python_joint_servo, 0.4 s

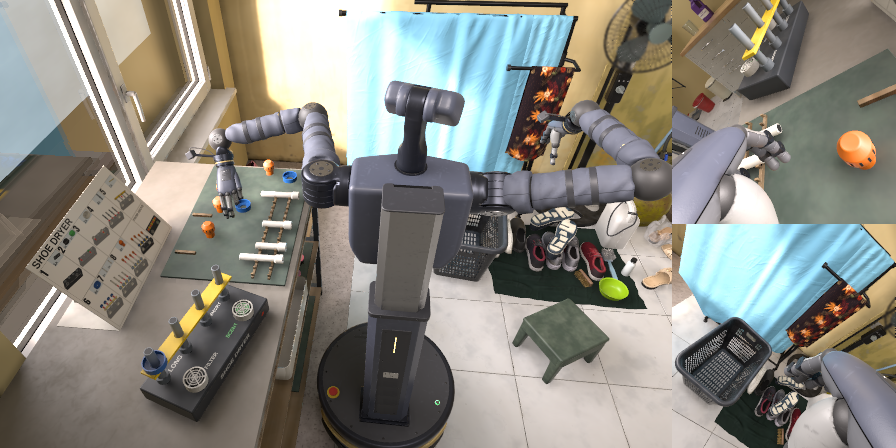R joints 36 117 -32 119 103 -50 16, 411 -460 262, 0 0 -100, 100 0 0, 96, tips 15 -12 123, 21 106 124, 4 106 125, -13 107 122, -28 104 102. L joints 91 9 101 97 -129 -84 98, 223 568 102, -3 -4 -100, 95 31 -4, 68, tips 15 -5 124, 24 -88 125, 6 -88 126, -10 -40 66, -21 -39 59. Torso joints 649. Base. Camera -861 75 1113, 71 9 -70, 11 -99 -1
right.servo_j([0.632, 2.047, -0.565, 2.076, 1.789, -0.865, 0.287])
right.gripper.move(0.096)
right.move_thumb(0.015, -0.012, 0.123)
right.move_index(0.021, 0.106, 0.124)
right.move_middle(0.004, 0.106, 0.125)
right.move_ring(-0.013, 0.107, 0.122)
right.move_little(-0.028, 0.104, 0.102)
left.servo_j([1.595, 0.154, 1.761, 1.686, -2.258, -1.474, 1.719])
left.gripper.move(0.068)
left.move_thumb(0.015, -0.005, 0.124)
left.move_index(0.024, -0.088, 0.125)
left.move_middle(0.006, -0.088, 0.126)
left.move_ring(-0.010, -0.040, 0.066)
left.move_little(-0.021, -0.039, 0.059)
torso.move(0.649)
base.move(0.000, 0.000, 0.000)

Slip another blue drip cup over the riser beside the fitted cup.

right.servo_j([0.633, 2.048, -0.550, 2.070, 1.801, -0.880, 0.283])
left.servo_j([1.574, 0.083, 1.799, 1.491, -2.218, -1.551, 1.921])
left.move_middle(0.006, -0.089, 0.126)
torso.move(0.644)
